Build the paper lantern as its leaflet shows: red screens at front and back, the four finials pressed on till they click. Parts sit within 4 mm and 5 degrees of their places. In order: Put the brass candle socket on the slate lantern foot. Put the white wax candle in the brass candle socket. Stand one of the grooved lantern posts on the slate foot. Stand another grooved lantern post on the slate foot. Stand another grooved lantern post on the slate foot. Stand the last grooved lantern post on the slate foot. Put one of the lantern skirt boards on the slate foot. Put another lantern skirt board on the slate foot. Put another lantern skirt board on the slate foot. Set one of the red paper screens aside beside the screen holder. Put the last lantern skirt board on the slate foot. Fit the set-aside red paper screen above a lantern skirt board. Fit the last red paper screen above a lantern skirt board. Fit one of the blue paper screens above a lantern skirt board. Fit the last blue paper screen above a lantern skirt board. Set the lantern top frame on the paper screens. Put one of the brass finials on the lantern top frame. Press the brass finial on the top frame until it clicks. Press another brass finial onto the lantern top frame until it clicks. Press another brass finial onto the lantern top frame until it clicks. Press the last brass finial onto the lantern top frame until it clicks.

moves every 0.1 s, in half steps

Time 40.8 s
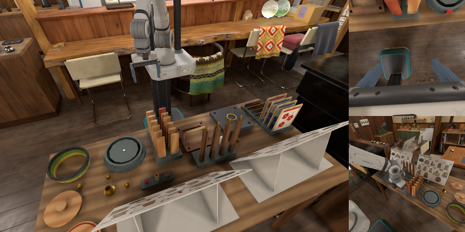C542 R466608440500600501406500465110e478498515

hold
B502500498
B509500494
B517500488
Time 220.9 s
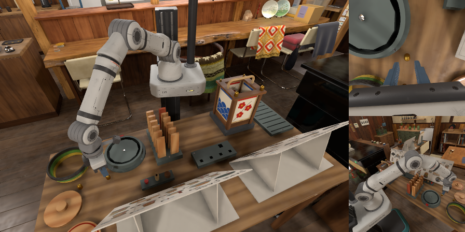C542 R429657340500600500551500414033e459546410

R500500500500500500500
R500504500
R500524500
R500548500
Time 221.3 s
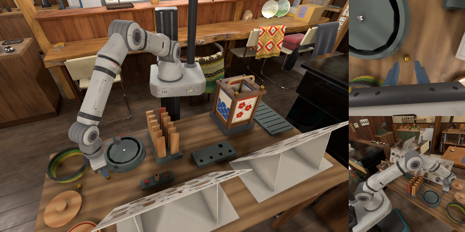C542 R429658340500600500551500414033e459547409

R499556502
R499550502
R500528500
R502512501
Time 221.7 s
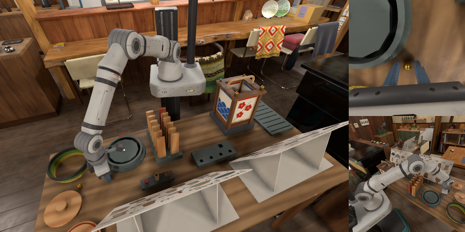C542 R429669340500600500552500414033e457553407

hold
hold
R500498500500500500467
hold
hold
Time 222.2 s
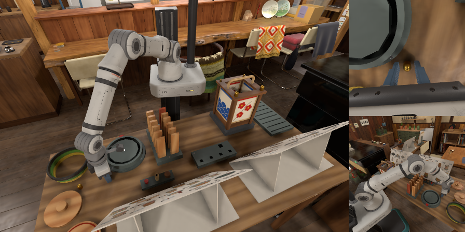C542 R429669340500600500551500414033e457553407

hold
hold
hold
R500494500
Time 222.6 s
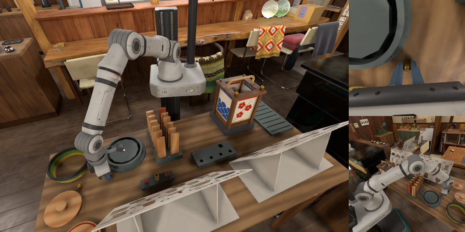C542 R429669340500600500551500414017e457553407

R500472500
R500442500
R503406502
R508380507
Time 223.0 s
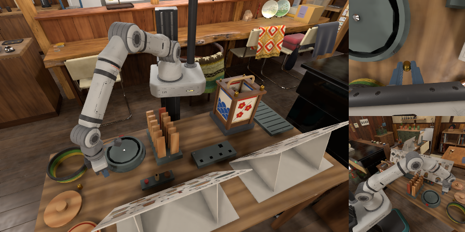C542 R429661340500600500551500414017e459546410

R516368512
R522368518
R534372525
R545378534
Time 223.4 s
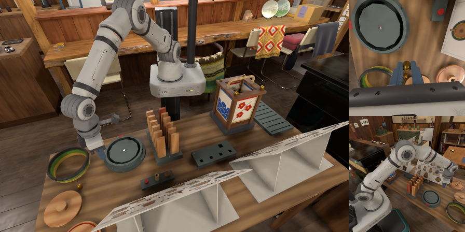C542 R433630344500600500551500414017e465529420

R558388544
R569398553
R581412560
R590426568
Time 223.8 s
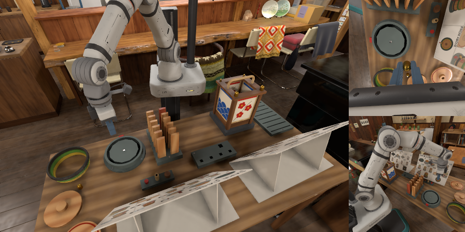C542 R448609354499600499551500414017e475512435

R599442573
R604456576
R608472581
R610482582
